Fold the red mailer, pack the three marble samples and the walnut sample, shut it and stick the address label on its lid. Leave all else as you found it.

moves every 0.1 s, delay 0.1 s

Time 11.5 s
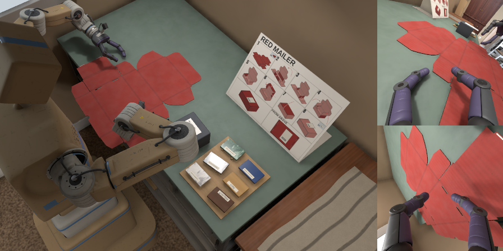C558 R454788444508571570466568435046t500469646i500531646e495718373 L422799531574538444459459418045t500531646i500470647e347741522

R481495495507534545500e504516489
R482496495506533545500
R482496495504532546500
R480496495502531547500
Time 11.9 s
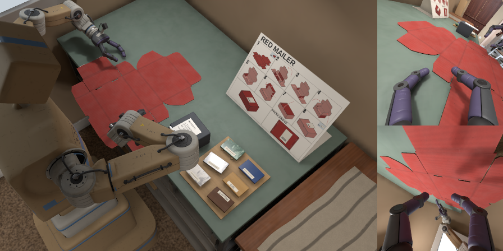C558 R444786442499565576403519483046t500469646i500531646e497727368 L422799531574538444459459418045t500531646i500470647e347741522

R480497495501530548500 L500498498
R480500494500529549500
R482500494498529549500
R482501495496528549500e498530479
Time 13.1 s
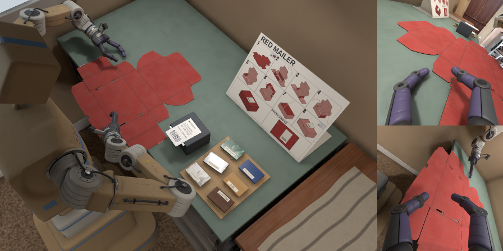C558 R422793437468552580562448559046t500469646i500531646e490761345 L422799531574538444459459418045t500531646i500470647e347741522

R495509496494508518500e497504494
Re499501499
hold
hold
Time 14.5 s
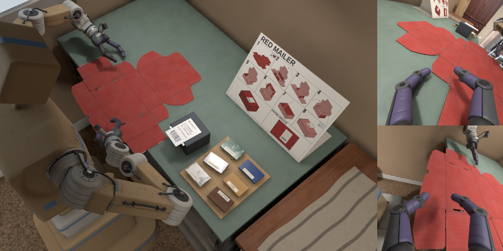C558 R420796436465550579577467555046t500469646i500531646e489763343 L422798531574538444459459418050t500543647i500477647e346741522

Lt500511500
Lt500509501
Lt500508500
Lt500508500
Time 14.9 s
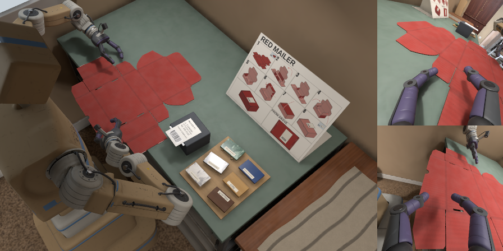C558 R420796436465550579577467555046t500469646i500531646e489763343 L422798531574538444459459418056t500561647i500488647e346741522

Lt500509499
hold
Lt500504499
hold
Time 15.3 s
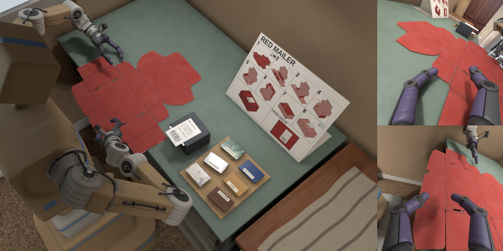C558 R420796436465550579577467555046t500469646i500531646e489763343 L422798531574538444459459418065t500570646i500488647e346741522

Lt500501500
R500499499
R501499499500499500500 L499498499500499500500 B499501497
R503499500500498500500 L497498500500498500500 B497504493
R504499501500498500500 L495498500500497500500 B494506488
R505499502500497500500 L493498501500497500500 B493507484
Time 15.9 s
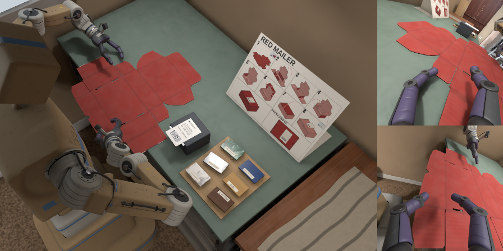C558 R420796436464550579577467555046t500469646i500531646e487761341 L422798531574538445460459418066t500571646i500488647e344742523

R506499502500496500500 L494498500500497500500 B492509482
R507499503500496500500 L495498501500496500500 B492509482
R505499503500497500500 L494498501500496500500 B492508484
R505499501500498500500 L496498500 B494506488
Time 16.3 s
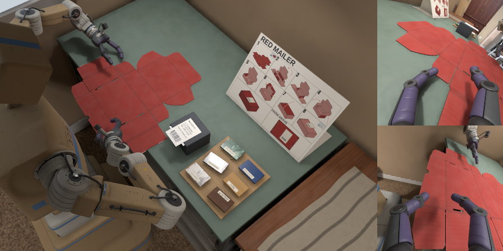C558 R420796437464550579577467555046t500469646i500531646e483758338 L423798531574538445460459418066t500571646i500488647e342743525

L497498499500499499500 B496504492
R502499499
hold
hold
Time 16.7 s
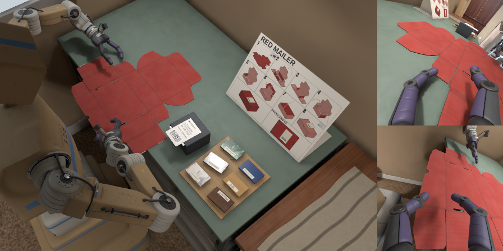C558 R420796436465550579577467555046t500469646i500531646e480757336 L422798531574538444459459418066t500571646i500488647e340744526

R500500499 L500499499
R499507502 L500505502
R499515504 L501510505
R500518502 L501507503
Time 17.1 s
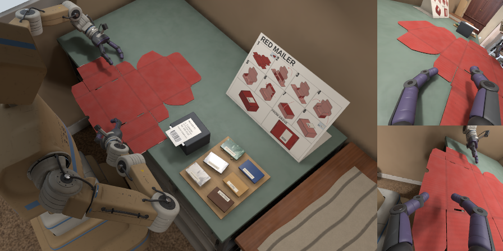C558 R420799437465550579577467555046t500469646i500531646e480758336 L422800532574538444459459418066t500571646i500488647e342744526

R500517500 L501501498501501501500
R499511499 L507499488500507501500
L515499478500513500500
L522499470501518500500
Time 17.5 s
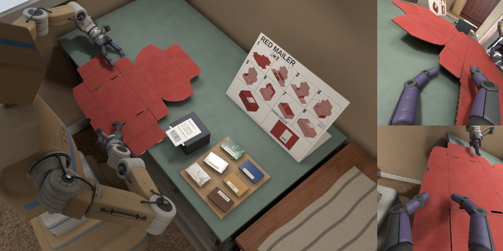C558 R420805438465550579577467555045t500469646i500531646e477762336 L426802528568538437451459423065t500571646i500489647e353743525

L524498466500520500500
L523498466500516500500i500498500
R500498498 L519498470501509499500i500497501
R499492499 L510498481503506494500
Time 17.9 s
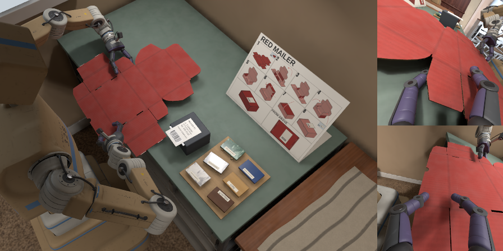C558 R420805438465550579577468555046t500469646i500531646e477762336 L434802516553538424436460435065t500571646i500489646e367742521

R499485499 L502498493506506486500
R500481499 L499498499511509477500i500501500
R500482499 L498496499515512471500i500502499
R499488499 L497492498519514467500i500504499
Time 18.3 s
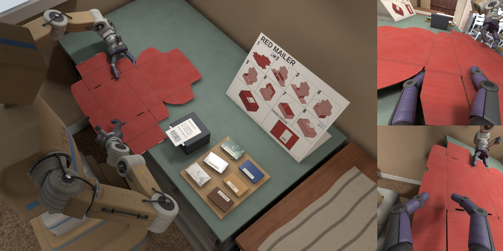C558 R420799438465550579577467555046t500469646i500531646e478759336 L436802513552534422421486441067t500571646i500487647e367743521

L496488497522514465500t500504499i500504498
L494484493525514463500t500509497i500504498
R497498502500499499500 L491481488528514459500t500512496
R482497511501496495500e500499525 L486484485531514457500t500513495i500501500
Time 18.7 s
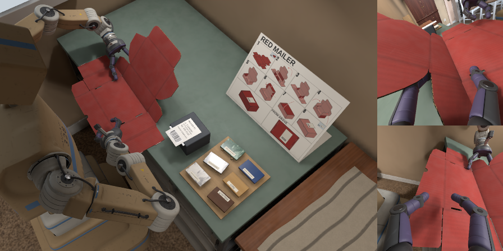C558 R420797437465550579577467555046t500469646i500531646e479758337 L434794511553531421419545463064t500571646i500491646e359740525

R466495520501492490500e496501547 L483490485532513456500t500516493i500498501
R459494526501491488500e490501558 L480496484533513455500t500520490i500496502
R459495528501491488500e485497561 L479500484533512455500t500525487i500495502
R461497530501492489500e480495560 L479504483530511459500
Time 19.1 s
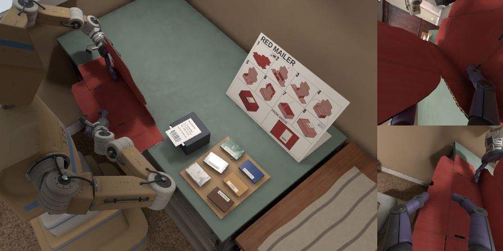C558 R405796447463554576565456562046t500469646i500531646e477758354 L427788503557532424459591507060t500564648i500488647e341733529

R462499532502493489500e475494557 L479507484527511464500
R464500533503493489500 L481509487523510471500e487497499
R468501533504492490500 L486510490518508477500
R476501526504494492500 L492509494511505487500
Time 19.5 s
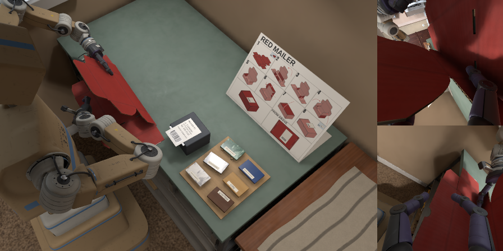C558 R389796461464557574549444567046t500469646i500531646e467756378 L419788497561529427509590543061t500564648i500486648e330730529

R485501516503496495500 L499507499502501498500
R492500507501498497500 L508505505490495513500t500510497i500505498
R497499502 L516503511480491526500t500515495i500508497
L520504514476490531500t500518494i500511495
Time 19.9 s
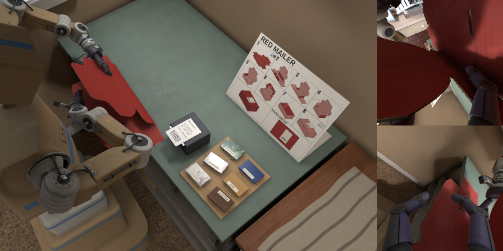C558 R383797468464558574541439568046t500469646i500531646e459756387 L420788498561529427503592540059t500561648i500486648e330730528

L519505512477490530500t500523492i500510495
L516507511480491526500t500527489
L512508509484493521500t500529487i500502499
L507508504491495512500
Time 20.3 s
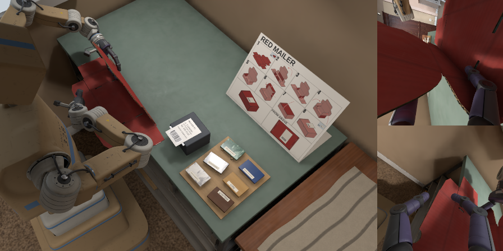C558 R384797468464558574541439568046t500469646i500531646e459756387 L427788504558530424462592508050t500561648i500495643e339732529

hold
hold
hold
R497511506503498496500
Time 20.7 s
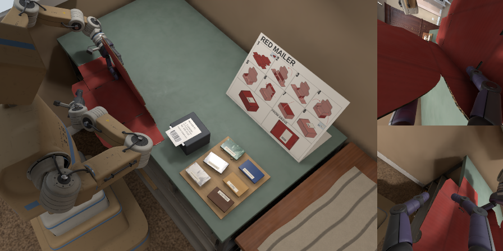C558 R384797468464558574541439568046t500469646i500531646e459756387 L428788504558530424456590502051t500563646i500495643e341734529

R494521512504496492500e488503507
R497520511504496493500e491501507
R504514506503497495500
R512507506
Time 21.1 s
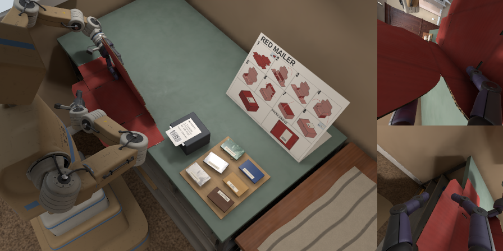C558 R382805472466557574532433567046t500469646i500531646e455756389 L428788504558530424456590502051t500563646i500495643e341734529

R517501509500501500500 L499507500
R515496508498504504500
R510493505496507509500
R507491501493510513500
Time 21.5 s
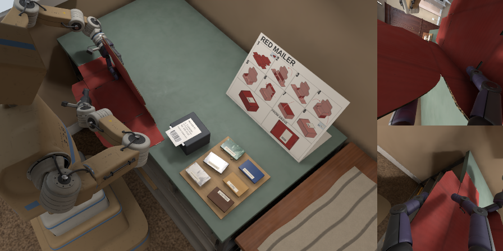C558 R388805476466557575537435567046t500469646i500531646e457756388 L428788504558530424456590502052t500563646i500495643e341734529

R505487499491512515500e502501497
R504482499493510512500e502496501
R504477501496507508500t500501500e503493502
R508474503497505506500e504490503
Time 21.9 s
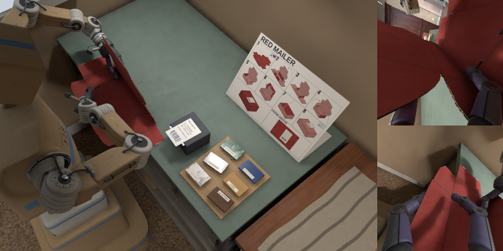C558 R391799476467559574558451565047t500467646i500531646e458757387 L428788505558530424456590502051t500562646i500495644e341734529

R512474506497504506500t500502499e506488503
R516478509497504506500t500504499e506489503
R521482511497505506500e506489502 Lt500503501i500492504
R524487513497505506500t500506500 Lt500500502i500486506
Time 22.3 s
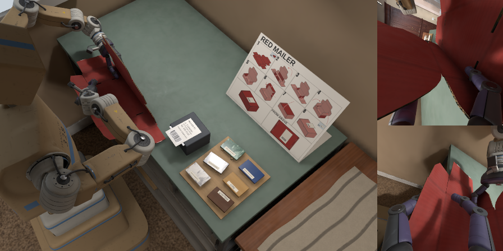C558 R396790479466559574566459563048t500466646i500531646e460753388 L428788505558530424456590502049t500560646i500494644e342733529

R525491514497505506500 Lt500500503i500482507
R528497515498505505500t500507500 Lt500508500i500485505
R527502515499503503500 L497503495499500501500t500519497i500494502
R524505515501499497500t500509499 Lt500530492i500504498
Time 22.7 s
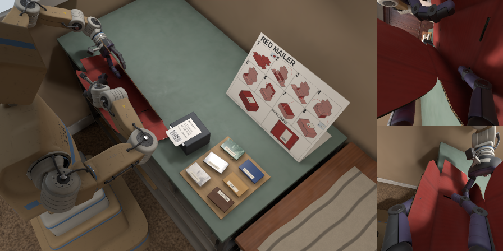C558 R406787484466559574574468560050t500464647i500531646e462750388 L429790505558531425456590503055t500547650i500476651e342734529

R521506513504495492500t500511499
R517508511505493491500t500513498
R514508509504494492500t500513498
R510506506503496493500t500513497
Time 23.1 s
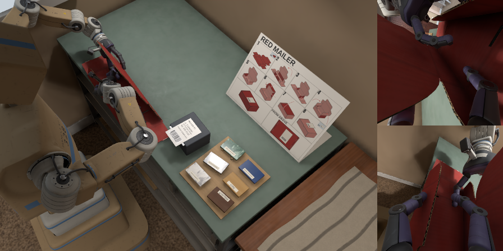C558 R413790490466559573566459563048t500466647i500531646e462749389 L429789505558530424457590502063t500559647i500479650e342734529

R507505503503497495500t500511498 Lt500509499
R504503501 Lt500510499
R502501499 Li500501499
R497494495498504503500t500506498e502498499 Lt500515497
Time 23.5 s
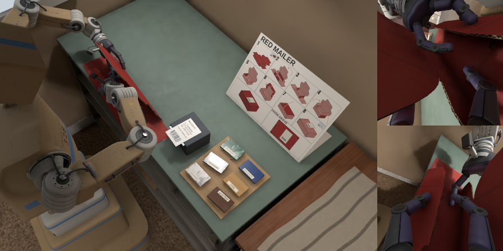C558 R414792491466558573561455565042t500472646i500531646e462748389 L429789505558530424457590502062t500557648i500479650e341734529

R494486490496507508500e504498498 Lt500520494
R503475483497506508500t500502499e513494491 Lt500525492i500501500
R517469476498504506500t500500499
R528474467498503508500t500499500
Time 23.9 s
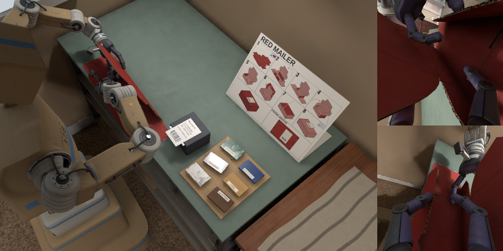C558 R414784486466558574570464561039t500475645i500531646e465747387 L429789505558530424457590502063t500559648i500479649e341734529

R532485459497503510500t500498501
R531497455497502510500t500495501
R531504453497502509500t500495501e523507449 Lt500512498
R530506452497502508500t500496501 Lt500514497
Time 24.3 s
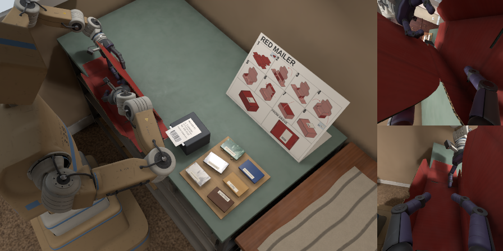C558 R428779468461556574578476558042t500472645i500531646e476748370 L429789505558530424457590502064t500559648i500479649e341734529

R530506452498501508500 Lt500517496
R530509453498501509500 Lt500522493
R531512454498502509500 Lt500527490
R533516455497503510500 Lt500529488i500501499
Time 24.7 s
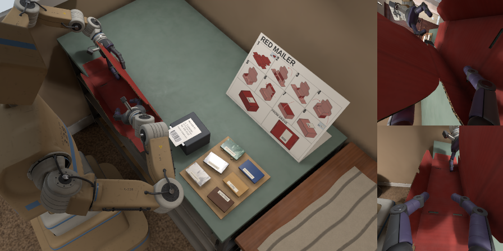C558 R441783448457553573582488556045t500469646i500531646e483751347 L429789505558530424457590502064t500559648i500478649e341734529

R532518458497503511500e498498454
R522514467
R511509478
R503505489
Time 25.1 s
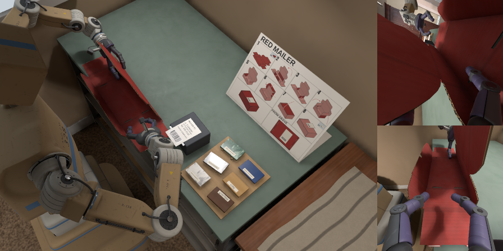C558 R453789432454550574585499553045t500469646i500531646e482751326 L429789504558530424457590502066t500562646i500479649e341734529

R500501496
hold
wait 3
R499499501
R498499501
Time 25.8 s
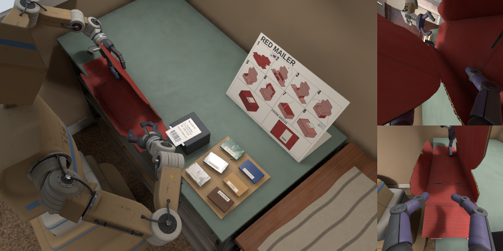C558 R453790430454550573584499554045t500469646i500531646e481751324 L429789504558530424457590502066t500561646i500479649e341734529

hold
hold
hold
Rt500496501i500504501
Rt500478502i500522502
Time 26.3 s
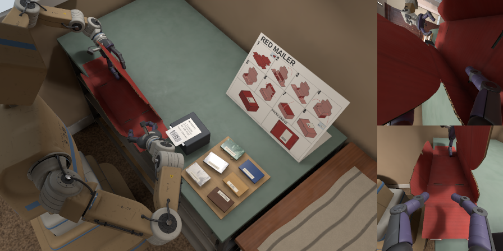C558 R453790430454550573584499554046t500469646i500531646e481751324 L429789504558530424457590502066t500561646i500479649e341734529

Rt500453495i500548496
Rt500441483i500560485
Rt500452479i500552480
hold
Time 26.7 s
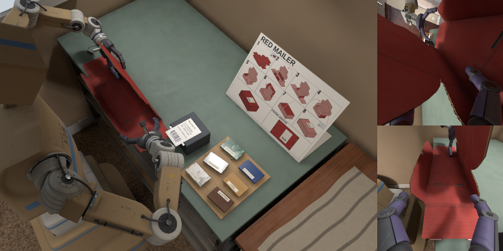C558 R453790430454550573584499554126t500417639i500581642e481751324 L429789504558530424457590502066t500561646i500479649e341734529

Rt500489492
hold
Rt500494495
Rt500498497
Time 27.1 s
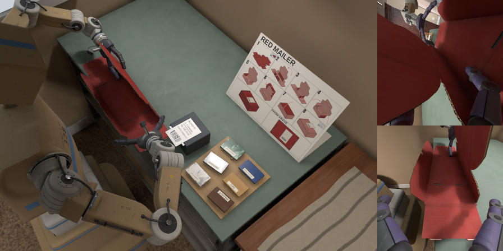C558 R453790430454550573584499554126t500399627i500602629e481751324 L429789504558530424457590502066t500561646i500479649e341734529

L498508502496500508500
L503510505489500519500
R501502505502501502500 L507513506484500527500
R504509513506504505500 L508515506483500529500
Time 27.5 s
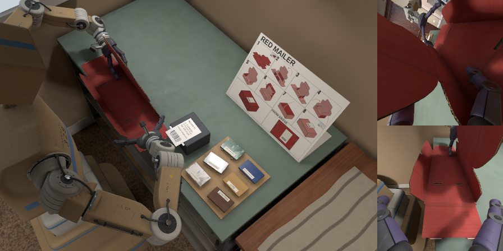C558 R453790431454550574585499553126t500399626i500602629e481751324 L430790506553530421443582493067t500562646i500478649e346735528

R504513517509505506500 L506514504487499523500t500501502
R502513518510505506500 L502509501495499511500t500496504
R497512518511504506500 Lt500492505
R491511518512503505500 Lt500498503
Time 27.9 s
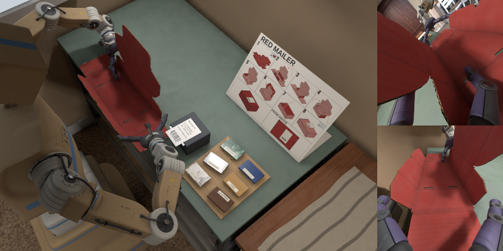C558 R455796439455535582588501548126t500399626i500602629e478758326 L432793508544531416423561482065t500559648i500477649e361737525

R491507514509501504500 Lt500509499i500501499
R495502506504501502500 Lt500522494
hold
Lt500519493
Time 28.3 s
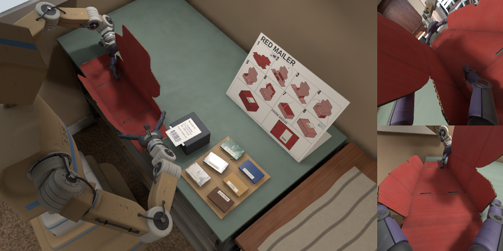C558 R452798443455525586588500547126t500399626i500602629e473766329 L433793508545531416423562482064t500558650i500478648e361737525

Lt500527489
Lt500529488
Rt500504505i500489509 Lt500529488
Ri500477515 Lt500529487
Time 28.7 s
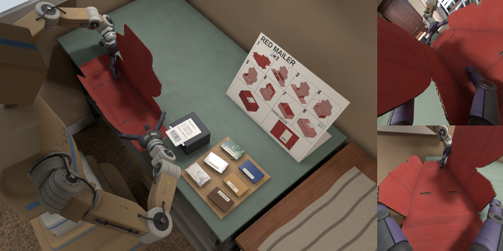C558 R452798443455524586589500546126t500399626i500602629e473766329 L433792508545530416424562482068t500563648i500478648e361737525

Ri500472516 Lt500528487
Rt500506506i500467515 Lt500528487
Rt500515512i500456512 Lt500525488
Rt500518512i500453507 Lt500523490
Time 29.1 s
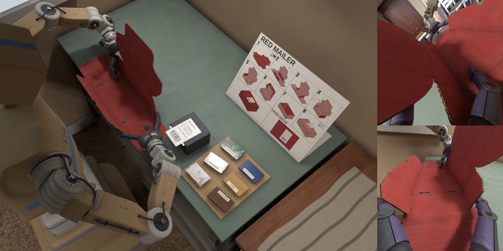C558 R452798443455524586589500546126t500404633i500573646e473766329 L433792507545530416424562481072t500567646i500478648e361737525

Rt500514509i500453502 Lt500520492
Rt500514507i500467497 Lt500514495
Rt500513506i500480496 Lt500510497
Rt500512505i500490497 Lt500507499
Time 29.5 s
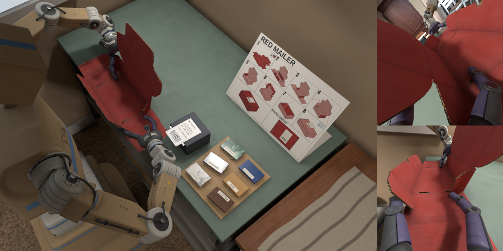C558 R452798443455525586589500547084t500423645i500523650e473766329 L433792507545530416423561481071t500565645i500478648e361737525

Rt500510504 Lt500503501
Rt500509502 Lt500502501i500501499
Rt500509501 L499504499t500504501
R499499500501500500500 Lt500508499
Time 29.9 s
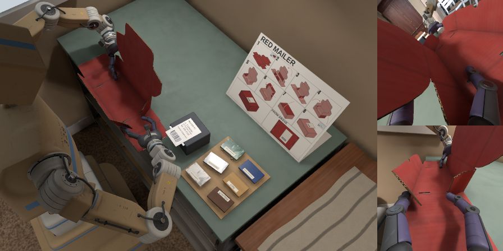C558 R452798443455525586588500547073t500430648i500520649e473766329 L432793508544530416423561481069t500562648i500476648e361737525

Lt500513497i500501500
R500499500500500500500 Lt500520493
Rt500512498
Rt500515501
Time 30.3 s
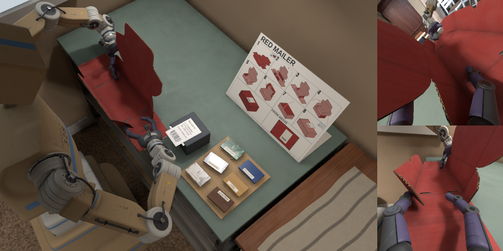C558 R452798443454524586588500547068t500434647i500518648e473766329 L433793508544531416423561482070t500563648i500477648e361737525

Lt500515495
Lt500521492
Rt500505500 Lt500524490
Rt500507499 Lt500528487
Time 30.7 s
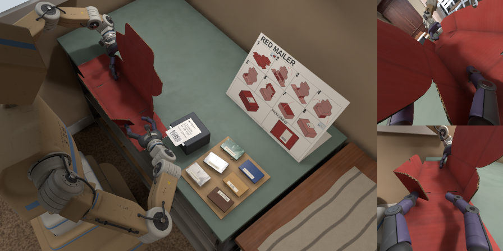C558 R452798443454524586588500547056t500446648i500518648e473766329 L433792508544530416423561482071t500564648i500477648e361737525

Rt500508499 Lt500528486
Rt500508499 Lt500528486
Rt500508499
Rt500508498
